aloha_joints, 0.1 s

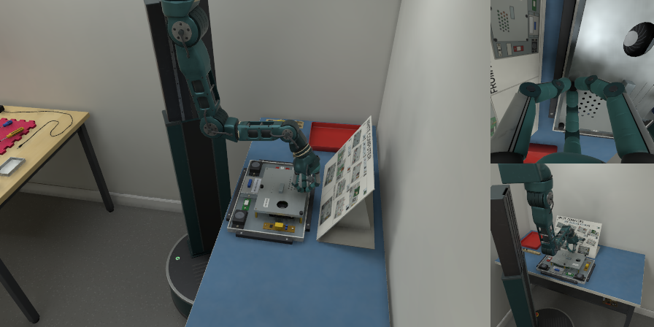R joints -60 2 93 -13 -58 -159, 287 318 78, 0 0 -100, -74 -67 0, 8, tips 0 -11 151, 11 6 151, -11 6 151. Torso joints 825. Base. Camera 1258 -176 1043, -76 21 -62, 30 95 -5
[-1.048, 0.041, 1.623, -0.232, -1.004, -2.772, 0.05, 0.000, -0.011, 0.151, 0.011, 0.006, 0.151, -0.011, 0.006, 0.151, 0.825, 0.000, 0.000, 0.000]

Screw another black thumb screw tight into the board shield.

[-1.049, 0.037, 1.674, -0.226, -1.051, -2.784, 0.00, 0.000, -0.004, 0.148, 0.003, 0.002, 0.147, -0.003, 0.000, 0.147, 0.825, 0.000, 0.000, 0.000]
